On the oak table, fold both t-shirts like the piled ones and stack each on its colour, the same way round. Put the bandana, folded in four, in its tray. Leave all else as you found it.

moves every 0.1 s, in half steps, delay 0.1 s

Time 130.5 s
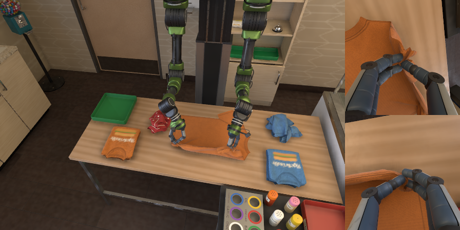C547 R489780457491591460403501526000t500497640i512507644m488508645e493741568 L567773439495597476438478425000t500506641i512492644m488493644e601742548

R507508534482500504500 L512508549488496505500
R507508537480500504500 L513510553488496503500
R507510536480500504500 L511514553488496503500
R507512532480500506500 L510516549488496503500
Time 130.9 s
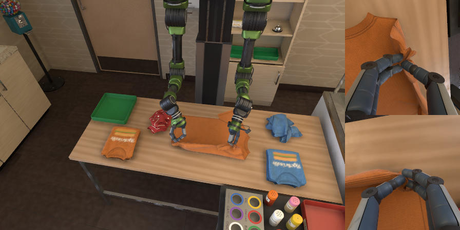C547 R491781462489587451403502526000t500497640i512507644m488508645e495743578 L569775447493595470440473425000t500506641i512492644m488493644e603744559

R505514530480500506500 L510522547488496505500
R505516530480500506500 L510522547486496505500
R505516532480500504500 L510526547486496505500
R507518532480500504500 L510528545486496505500
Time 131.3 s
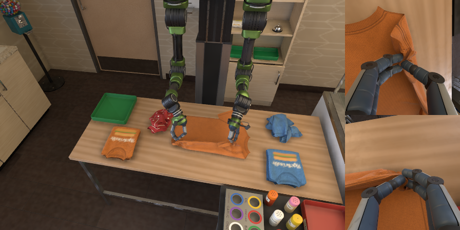C547 R491784466487581443403502525000t500497640i512507644m488508645e497744587 L571778454492593464442466426000t500506641i512493644m488493644e606744570

R507518530480500504500 L510530541488496505500
R504518526482500504500 L510532539488496505500
R504518524484500503500 L509530535490498503500
R502516522486500503500 L507530534490498503500
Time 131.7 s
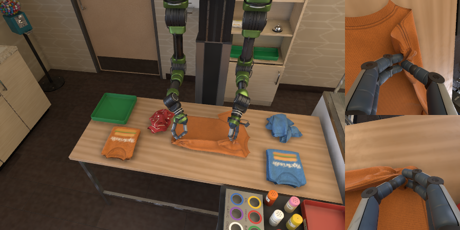C547 R492786469485575436403502525000t500497640i512507644m488508645e498744594 L572783459490590459444461427000t500506641i512493644m488493644e608743578

R502516520488500503500 L507528530t500478487
R502514518490500503500 L506528528494500501500
L506518518496500500500
L503510512
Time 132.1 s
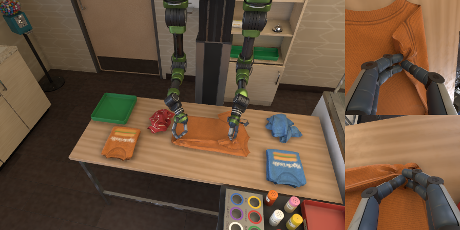C547 R492789472484571431403503525000t500497640i512507644m488508645e499743599 L573787463490589455445457428000t500505641i512493644m488493644e610742584

hold
L500500502
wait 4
L498500500
hold
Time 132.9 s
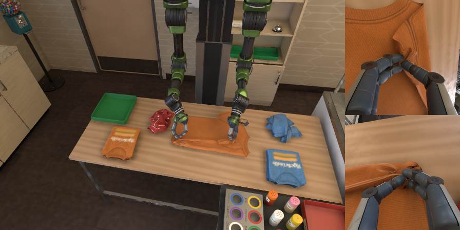C547 R492789472484570431403502525000t500497640i512507644m488508645e499743600 L573788464490588455445457428000t500505641i512493644m488493644e610741585

hold
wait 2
R501500508
R501500514
R500500520
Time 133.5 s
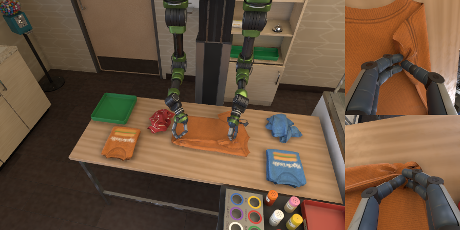C547 R492789472484570431403502525000t500497640i512507644m488508645e499743600 L573788464490588455445457428000t500505641i512493644m488493644e610741585

R500500522 L500498504
R500500520
R500500518
R497500514 L500498504
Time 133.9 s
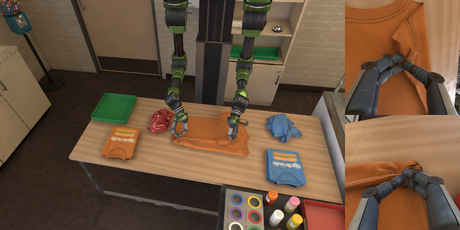C547 R492789476484570431403503525000t500497640i512507644m488508645e500743603 L573788464490588455445457428000t500505641i512493644m488493644e610741585

R497500512
R497500510 L502498504
R497500508t500517491i500483492m500482491 Lt500480488i500517491m500516492
R495500507t500512494i500488494m500486493 L502498504t500485492i500513494m500512495
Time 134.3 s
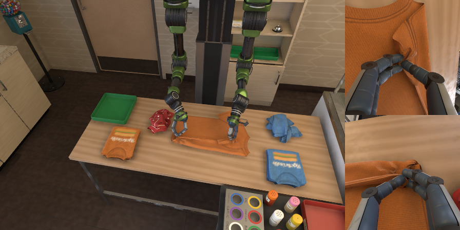C547 R492789477484570431403503525000t500497640i512507644m488508645e500743605 L573788464490588455445457428000t500505641i512493644m488493644e610741586

R494500505t500509496i500490496m500488495 L500498504t500488494i500511495m500510496
R492498505t500504498i500493497m500492496 L500498504t500493497i500507498m500506498
R492498505t500494502i500502500m500501499 L500498504t500503501i500498500m500497500
R492498505t500485505i500509502m500509501 L501496506502500500500t500513503i500490501m500489502
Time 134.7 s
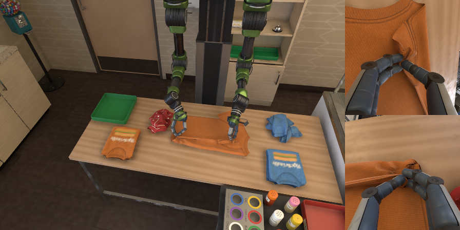C547 R491790478484570431403503525000t500496641i512508645m488508645e500743605 L573788465490588455445457428000t500506642i512492645m488493644e610741586

R492498505m500508502 Lt500511503i500492501m500491502
Rt500485504i500512502m500512502 L501496506t500515503i500488502m500488502
R494498505t500494501i500506501m500505501 L501496506502500500500t500507501i500494501m500494501
R494500505t500493500i500507500m500507500 L503496506t500507500i500492500m500492500
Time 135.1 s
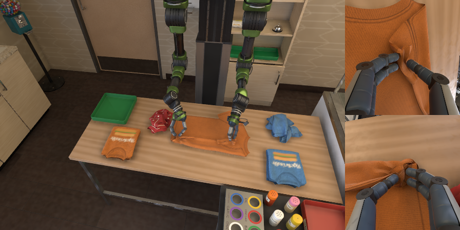C547 R490789478484570431403502525022t500480646i512518647m488518647e501743605 L573788465490589455445458428022t500521646i512481646m488481646e610741586

R494500505t500498500i500503500m500503500 L503494506502500500500t500503500i500496500m500496500
Rt500496500i500505500m500505500 L503494506504500500500t500504500i500495500m500495500
R496498504t500497500 L501494506t500503500
R499494506502500500500 L501490508504500498500
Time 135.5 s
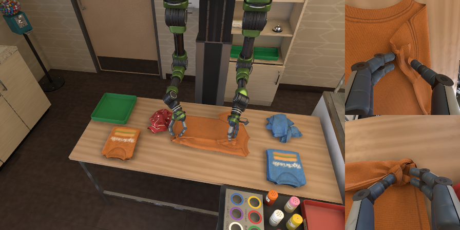C547 R489790479484570431403502525031t500475646i512523647m488523647e501742605 L573787466490590457445459427033t500526646i512475647m488476647e610741586

R499490510504500500500 L503486510506500497500
R501482514508500499500 L503478512508500497500m500499500
R502474518512500497500t500499500i500501500m500501500 L503472516510500497500t500501500i500499500m500499500
R502468522516500497500 L504464518512500497500
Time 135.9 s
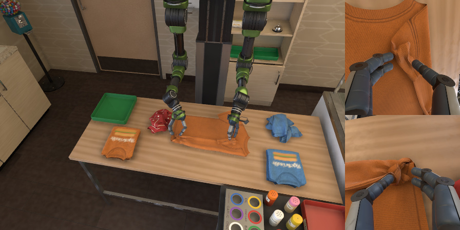C547 R489788480484572432403502525034t500474646i512525647m488525647e501742606 L574785467491591459445461426036t500527645i512474647m488474647e610741586

R504464526518500496500 L504462520514500497500
R504462528520500496500 L506462522516500497500
R505464530520500496500 L506466524516500497500
R507466530520502494500 L506468526516500497500
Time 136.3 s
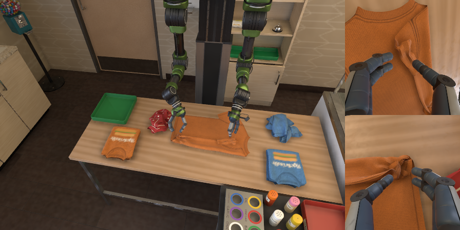C547 R490783484486579440403502525036t500473646i512526647m488526647e501742606 L574779470493594467444468424038t500528645i512473647m488473647e610741586

R507468532520502494500 L506472528514500497500
R507470534520502494500 L507474532514502497500
R509470537520502494500 L507476536516504497500
R510472541520504494500 L508478539516504497500
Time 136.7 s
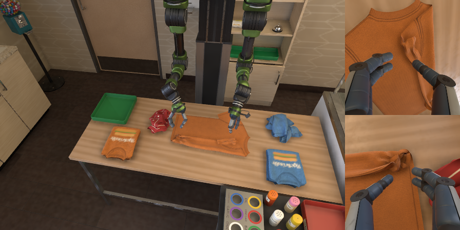C547 R491778489488585449404502526036t500473646i512526647m488526647e501742605 L575775475494596474443475422038t500528645i512473647m488473647e610741585

R510472543519506492500 L508478541516506495500
R510474545519506492500 L508480545516506495500
R510476545519506492500 L508482545516506495500
R507482536516504495500 L505488534
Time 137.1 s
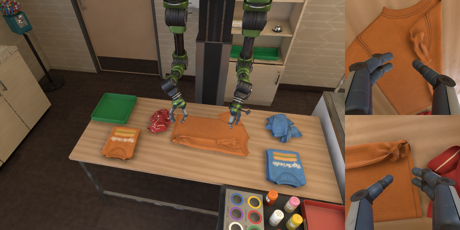C547 R492774495490590457404503529036t500473646i512526647m488526647e501742606 L576772480496598481440482422038t500528645i512473647m488473647e610741586

hold
L501498510504502500500
L500498504
hold
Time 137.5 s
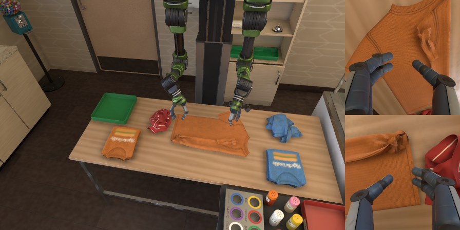C547 R493772499491593463405503531036t500473646i512526647m488526647e501742606 L577771485497599486439487422038t500528645i512473647m488473647e610741587

hold
hold
hold
R498500482506500499500t500501500i500499500m500499500
R495500462512498499500
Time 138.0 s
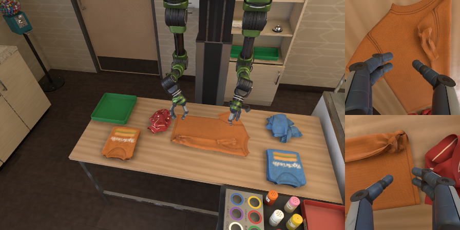C547 R493772499491593463405503531036t500473646i512526647m488526647e501742606 L577771485497599487439488422038t500528645i512473647m488473647e610741586

R493500446516498497500t500505499i500496499m500496499
R493504442518498496500t500503500i500497500m500497500
R493506444518498496500t500506499i500495499m500495499
R493506446516496497500t500501500i500498500m500499500
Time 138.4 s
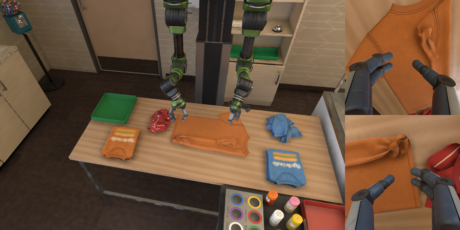C547 R492773493493595470405502530030t500476645i512523647m488523647e498744596 L577771485497599487439487422038t500528645i512473647m488473647e610741586

R494508450516496497500
R494508454516496497500m500500501
R494510456516498497500m500500501
R494512460516496497500m500499500
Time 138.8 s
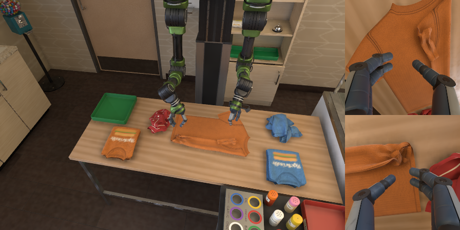C547 R491775484495598480404501528027t500478645i512521646m488522647e495743580 L577771485497599487439488422038t500528645i512473647m488473647e610741587

R495512462516496499500
R495514466514496499500
R495516468514496497500
R495520470514496497500
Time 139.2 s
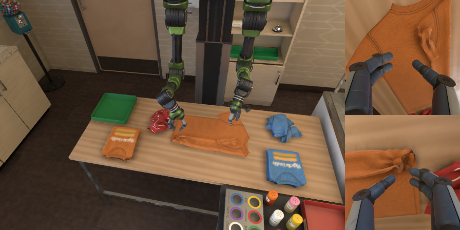C547 R490777478497599488404500526027t500478645i512521646m488521647e493741570 L577771485497599487439488422038t500528645i512473647m488473647e610741587

R496524472516496497500
R496528476514496497500
R498528480512496497500
R499528486510496497500
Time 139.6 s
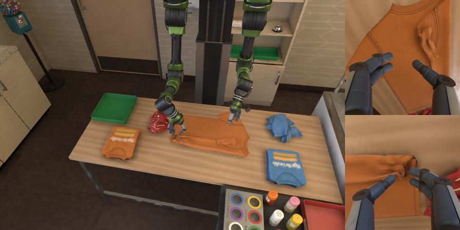C547 R489781473499600496403500524027t500478645i512521646m488521647e491739562 L577771485497599487439488422038t500528645i512473647m488473647e610741587

R499526490
R500524496
R500522498
R500520500
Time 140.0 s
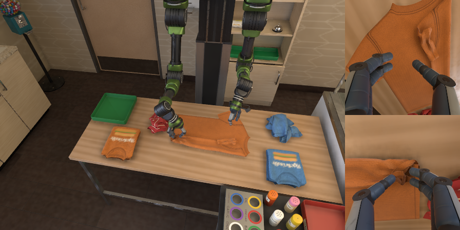C547 R489785472500600500403500523027t500478645i512521646m488521647e490738560 L577771485497599487439488422038t500528645i512473647m488473647e610741587

R500518502
R500516502
hold
hold
